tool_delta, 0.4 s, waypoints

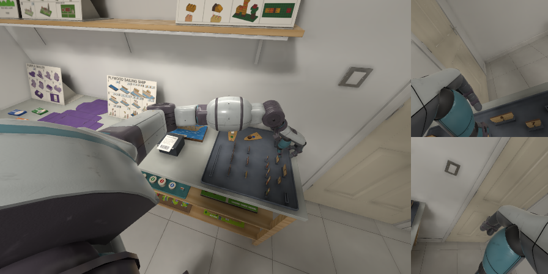R 556 143 93, 0 100 0, 74 0 68, 119, tips 21 -14 152, 30 130 154, 6 130 155. L 391 524 420, 7 100 -4, -99 8 7, 14, tips 22 -33 154, 23 -82 155, 9 -54 93. Base. Head 48 44. Camera 639, 0 69 72, 100 0 0

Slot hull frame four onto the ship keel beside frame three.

R500500500500500500500 L507482524501499501500t500500500i500500500m500501500 B500500500
